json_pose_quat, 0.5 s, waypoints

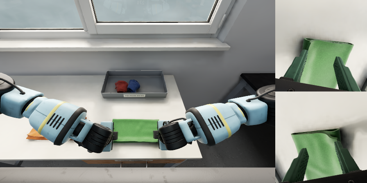R 364 -111 830, 37 1 -93, -93 -1 -37, 50. L 360 131 829, 38 2 -93, 93 1 38, 50. Base. Head 0 48. Camera 156 0 1379, 67 0 -74, 0 -100 0
{"right": {"position": [0.364, -0.111, 0.830], "rotation": [0.136, -0.697, 0.691, -0.132], "gripper": 0.050}, "left": {"position": [0.360, 0.131, 0.829], "rotation": [0.131, 0.689, 0.699, 0.141], "gripper": 0.050}, "base": [0.000, 0.000, 0.000], "head": [0.001, 0.837]}

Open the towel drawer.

{"right": {"position": [0.333, -0.127, 0.893], "rotation": [0.002, -0.710, 0.704, 0.003], "gripper": 0.040}, "left": {"position": [0.358, 0.156, 0.892], "rotation": [-0.007, 0.704, 0.710, 0.002], "gripper": 0.040}, "head": [0.000, 0.836]}
